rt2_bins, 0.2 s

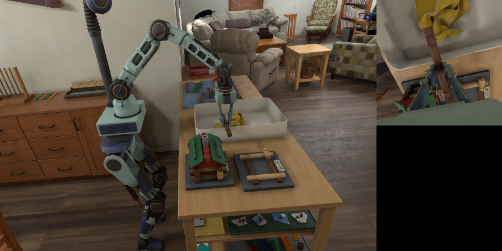R 557 -113 137, 0 1 -100, 100 2 0, 22. Base. Camera 381 -1233 764, -2 87 -49, 100 -3 -9

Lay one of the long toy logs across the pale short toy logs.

0 139 87 127 128 128 127 255 128 128 128
